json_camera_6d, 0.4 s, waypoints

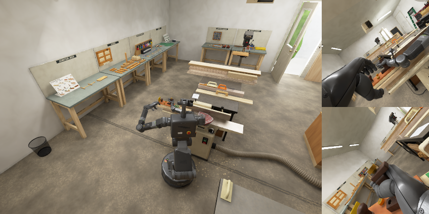R 129 -127 2405, -70 -49 51, 71 -51 48, 0, tips 15 49 120, 22 49 125, 5 47 123, -13 47 122, -27 53 108. L -41 -6 2159, 44 36 82, -54 84 -8, 58, tips 15 -10 124, 21 -83 125, 4 -83 125, -13 -83 121, -27 -86 109. Base. Camera 2289, -1 -80 -59
{"right": {"position": [0.129, -0.127, 2.405], "rotation": [-0.022, -0.702, -0.711, 0.710, -0.512, 0.484], "gripper": 0.000, "thumb": [0.015, 0.049, 0.120], "index": [0.022, 0.049, 0.125], "middle": [0.005, 0.047, 0.123], "ring": [-0.013, 0.047, 0.122], "little": [-0.027, 0.053, 0.108]}, "left": {"position": [-0.041, -0.006, 2.159], "rotation": [0.719, 0.405, -0.565, -0.536, 0.840, -0.080], "gripper": 0.058, "thumb": [0.015, -0.010, 0.124], "index": [0.021, -0.083, 0.125], "middle": [0.004, -0.083, 0.125], "ring": [-0.013, -0.083, 0.121], "little": [-0.027, -0.086, 0.109]}, "base": [0.000, 0.000, 0.000]}

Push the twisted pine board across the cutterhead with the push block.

{"right": {"position": [0.096, -0.083, 2.364], "rotation": [0.053, -0.686, -0.726, 0.724, -0.474, 0.501], "gripper": 0.000, "thumb": [0.023, 0.087, 0.090], "index": [0.018, 0.022, 0.107], "middle": [0.005, 0.037, 0.116], "ring": [-0.013, 0.048, 0.122], "little": [-0.027, 0.053, 0.109]}, "left": {"position": [-0.042, -0.006, 2.158], "rotation": [0.719, 0.405, -0.565, -0.536, 0.841, -0.080], "gripper": 0.058, "thumb": [0.015, -0.010, 0.124], "index": [0.022, -0.083, 0.125], "middle": [0.004, -0.083, 0.125], "ring": [-0.012, -0.084, 0.121], "little": [-0.027, -0.085, 0.109]}, "base": [-0.001, 0.000, 0.000]}
